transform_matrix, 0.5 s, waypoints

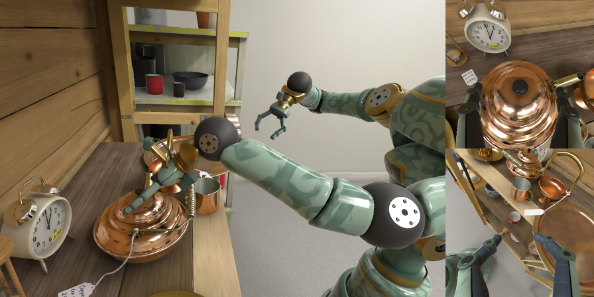R 368 -182 136, 61 44 -65, 72 -66 23, 37, tips 0 -27 97, 0 21 97. L 646 41 106, 70 -22 -68, -29 -96 0, 83, tips 0 50 97, 0 -49 97. Camera 564 417 369, -13 -90 -43, -99 12 6
right matrix: 0.329 0.719 0.613 0.368 0.609 -0.657 0.444 -0.182 0.722 0.227 -0.654 0.136; gripper: 0.037; thumb: 0.000 -0.027 0.097; index: 0.000 0.021 0.097
left matrix: 0.654 -0.292 0.698 0.646 -0.197 -0.957 -0.215 0.041 0.730 0.004 -0.683 0.106; gripper: 0.083; thumb: 0.000 0.050 0.097; index: 0.000 -0.049 0.097

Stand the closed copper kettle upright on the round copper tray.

right matrix: 0.085 0.805 0.587 0.455 0.850 -0.366 0.379 -0.076 0.520 0.467 -0.715 0.142; gripper: 0.038; thumb: 0.000 -0.025 0.097; index: 0.000 0.025 0.097
left matrix: 0.642 -0.394 0.658 0.542 -0.276 -0.919 -0.281 0.126 0.715 -0.001 -0.699 0.140
